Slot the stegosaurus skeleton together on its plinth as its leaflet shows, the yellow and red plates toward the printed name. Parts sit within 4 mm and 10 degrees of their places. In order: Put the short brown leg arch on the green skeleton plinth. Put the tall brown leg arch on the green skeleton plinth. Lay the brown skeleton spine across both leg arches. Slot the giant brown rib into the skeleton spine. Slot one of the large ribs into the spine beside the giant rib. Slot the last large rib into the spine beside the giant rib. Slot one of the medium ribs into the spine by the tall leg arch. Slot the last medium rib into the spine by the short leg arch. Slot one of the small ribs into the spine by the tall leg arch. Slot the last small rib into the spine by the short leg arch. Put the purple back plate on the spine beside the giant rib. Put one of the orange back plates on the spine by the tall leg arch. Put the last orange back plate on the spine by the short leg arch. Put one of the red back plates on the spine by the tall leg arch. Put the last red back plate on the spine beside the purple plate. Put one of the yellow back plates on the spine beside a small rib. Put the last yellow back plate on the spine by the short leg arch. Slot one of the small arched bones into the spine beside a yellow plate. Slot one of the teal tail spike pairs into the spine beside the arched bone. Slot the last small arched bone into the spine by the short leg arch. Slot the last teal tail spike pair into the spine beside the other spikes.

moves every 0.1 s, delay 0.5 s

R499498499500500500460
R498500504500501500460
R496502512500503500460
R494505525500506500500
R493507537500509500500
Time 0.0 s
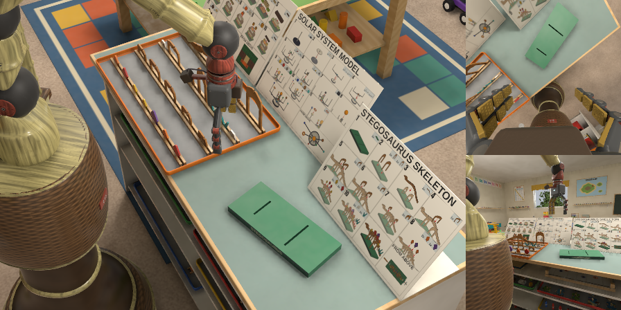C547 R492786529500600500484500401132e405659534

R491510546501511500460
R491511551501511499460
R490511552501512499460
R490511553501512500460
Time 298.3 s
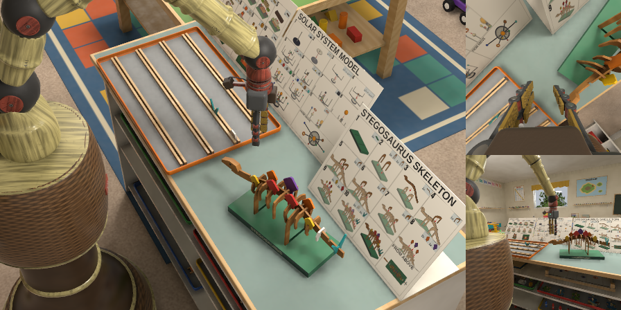C547 R513825569501600500493500400046e438684553

R484511524501481500500
R484512524501481500500
R484512523501481500500
R485512522500483500500
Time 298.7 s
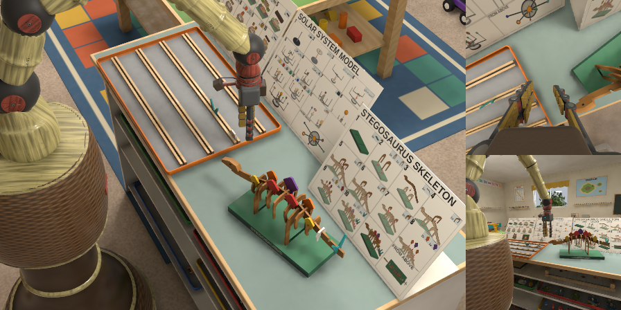C547 R507830578501600499518499402046e437686558

R487514518500486500500
R490517514501489500500
R494517507501494500500
R497514502501497500500
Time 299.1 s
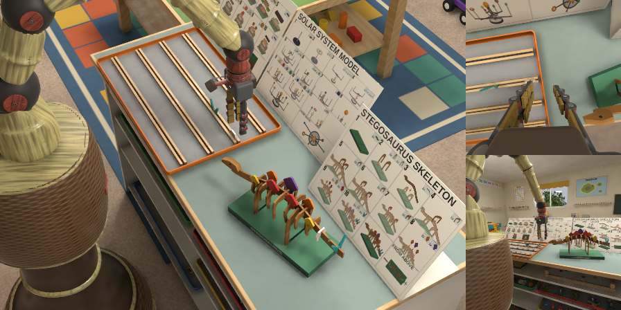C547 R501836589501600500545500410046e437688565

R499510500
R499505499
hold
R499499499500500500500
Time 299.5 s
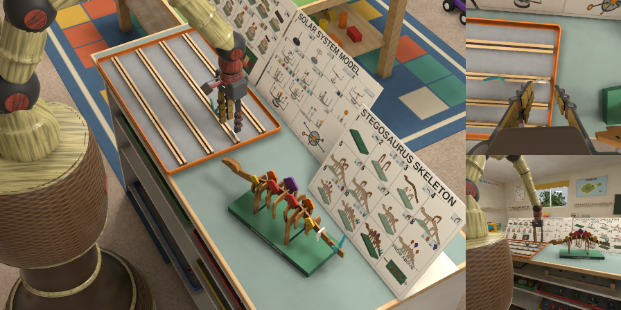C547 R497844595500600500558500419046e438692569

hold
hold
hold
hold
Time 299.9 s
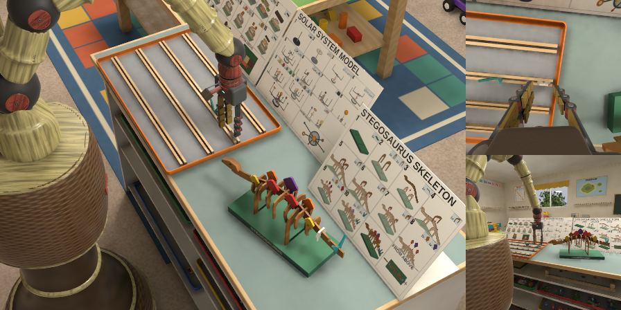C547 R497847595500600500559500420046e439694570

R499498498
R500499497
hold
hold
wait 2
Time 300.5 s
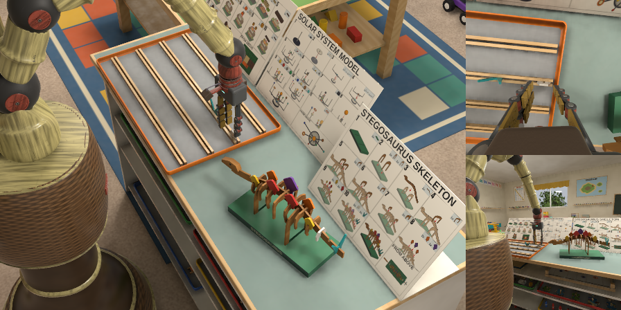C547 R497847595500600500559500420046e439694570

hold
hold
R499501499
R499505500
R499510500
